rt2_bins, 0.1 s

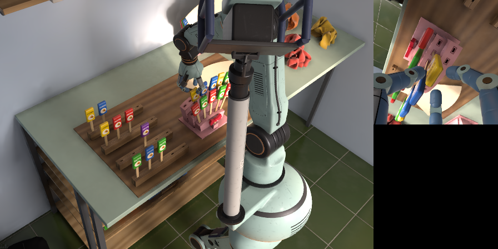R 357 -44 233, -3 -19 -98, 100 1 -3, 35, tips 0 -25 147, 22 12 147, -22 13 147. Base. Camera -436 800 1242, 48 -50 -73, -67 -74 6

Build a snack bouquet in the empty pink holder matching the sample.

0 123 142 129 132 128 128 193 128 128 128 128 128 128 128 128 128 128 128 128
